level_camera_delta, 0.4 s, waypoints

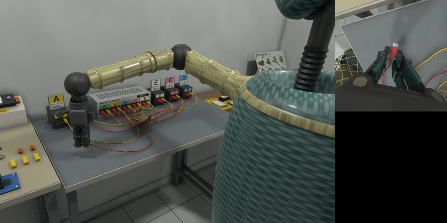R -299 522 830, 0 100 -1, -10 1 99, 16. Base. Camera 598, 2 41 91, 100 -6 0

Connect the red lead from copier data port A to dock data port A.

R442494566501551500484 B500500500
